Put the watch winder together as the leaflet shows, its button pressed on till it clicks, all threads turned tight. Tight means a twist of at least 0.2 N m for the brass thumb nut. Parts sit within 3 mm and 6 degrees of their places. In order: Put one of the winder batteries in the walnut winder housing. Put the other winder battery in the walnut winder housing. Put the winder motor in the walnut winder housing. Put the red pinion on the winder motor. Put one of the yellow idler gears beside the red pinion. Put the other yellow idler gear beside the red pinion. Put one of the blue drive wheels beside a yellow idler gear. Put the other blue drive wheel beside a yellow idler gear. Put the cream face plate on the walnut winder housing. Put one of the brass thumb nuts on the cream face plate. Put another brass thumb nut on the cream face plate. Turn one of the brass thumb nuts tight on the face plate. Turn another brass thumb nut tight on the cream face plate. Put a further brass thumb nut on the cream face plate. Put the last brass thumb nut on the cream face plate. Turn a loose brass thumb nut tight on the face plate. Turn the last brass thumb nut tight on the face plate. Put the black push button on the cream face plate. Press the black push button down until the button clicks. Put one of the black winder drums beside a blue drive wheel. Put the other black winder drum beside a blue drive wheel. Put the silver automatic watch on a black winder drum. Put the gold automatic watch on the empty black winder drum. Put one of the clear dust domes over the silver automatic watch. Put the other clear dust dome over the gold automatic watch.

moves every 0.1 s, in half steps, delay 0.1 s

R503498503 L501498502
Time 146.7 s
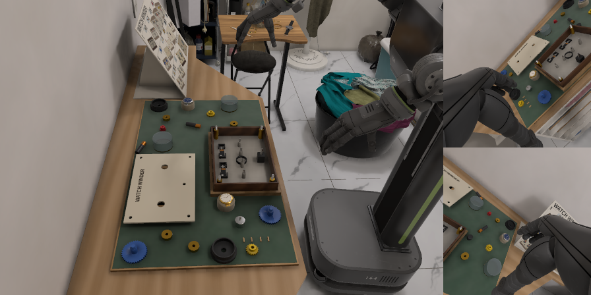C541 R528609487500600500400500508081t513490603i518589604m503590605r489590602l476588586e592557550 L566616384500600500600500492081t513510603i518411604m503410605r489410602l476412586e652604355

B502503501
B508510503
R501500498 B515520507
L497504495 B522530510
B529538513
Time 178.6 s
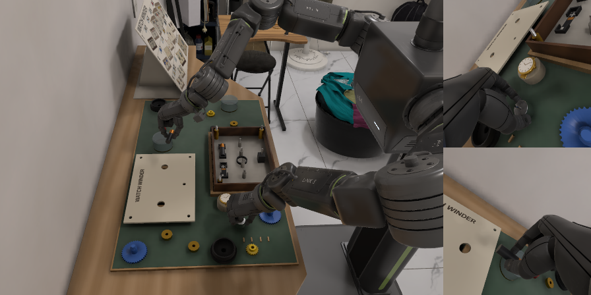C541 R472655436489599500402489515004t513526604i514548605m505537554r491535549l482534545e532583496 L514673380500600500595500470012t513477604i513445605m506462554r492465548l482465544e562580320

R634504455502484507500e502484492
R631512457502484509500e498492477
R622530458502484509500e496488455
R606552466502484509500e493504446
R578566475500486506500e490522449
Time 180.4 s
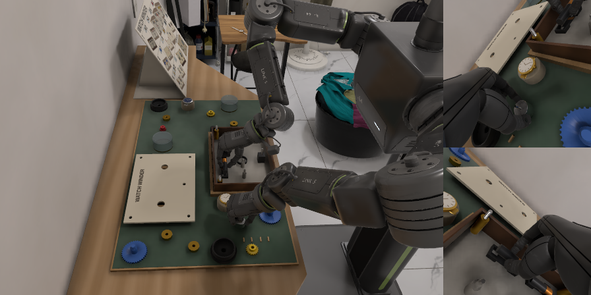C541 R506669424480598499402480498004t513526604i514548605m505537554r491535549l482534545e531588487 L514673379500600500595500470012t513477604i513445605m506462554r492465548l482465544e562580320

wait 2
R500500500
R500502500500498500500
R500504500
R502506501
R502508501
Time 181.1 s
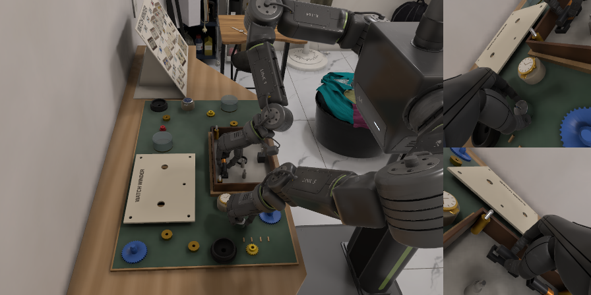C541 R505670424480598499402480497004t513526604i514548605m505537554r491535549l482534545e530588487 L514673379500600500595500470012t513477604i513445605m506462554r492465548l482465544e562580320

R502508501
R501508502
R501508502
hold
hold
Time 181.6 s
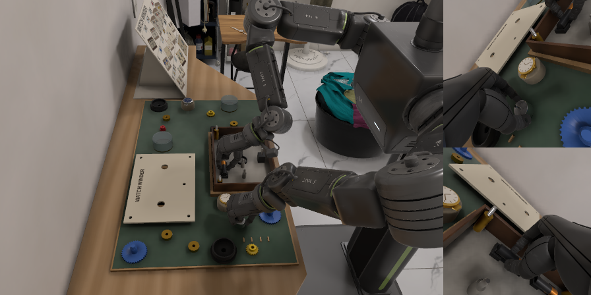C541 R505672424480598499402480497004t513526604i514548605m505537554r491535549l482534545e530590487 L515673379500600500595500470012t513477604i513445605m506462554r492465548l482465544e562580320

hold
Rt500504499i500497499
Rt500499500i500499500
R502498501i500501500
R504494501t500498500i500502500
R506484502t500498500
R510474503501500498500
R519476506t500501500i499503500m500500502r500500501l500500501
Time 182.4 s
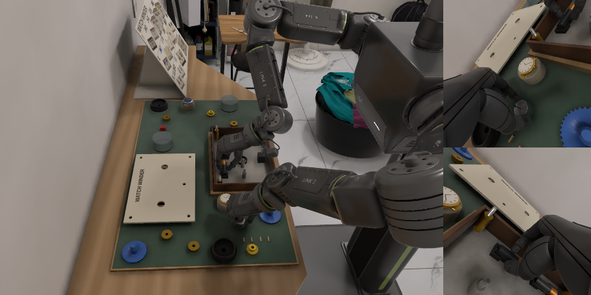C541 R505670424480598499402480497008t513524604i513551605m505537554r491535549l482534545e530589487 L514673380500600500595500470012t513477604i513445605m506462554r492465548l482465544e562580320

R527486506499500498500m500499504r500499504l500499503
R524494505499500498500m500500504l500499503
Ri500501500m500501503r500500504l500499503
Rm500501503r500500502
Rr500500502
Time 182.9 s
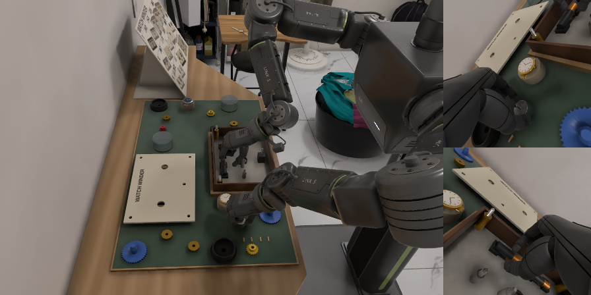C541 R509668424482598499402482497008t513525604i513554606m506538559r492534554l482533548e531588488 L514673380500600500595500470012t513477604i513445605m506462554r492465548l482465544e562580320

Rl501500501
R501498502m500500501r500500501
Rm500500501l500500501e501494496
R502500501l500500501 Lt502491498
R502502501
R502504501m500499501
